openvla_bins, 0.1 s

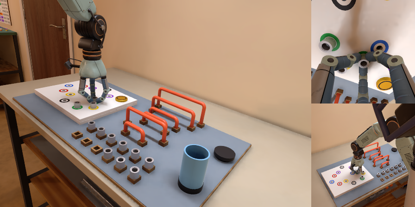R -223 -16 773, -8 90 42, 64 -27 71, 12, tips 0 -13 144, 12 6 144, -14 8 144. Base. Camera 362, 9 -91 -40

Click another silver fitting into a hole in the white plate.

128 128 128 128 128 128 30 128 128 128 128 128 128 128 128 128 128 128 128
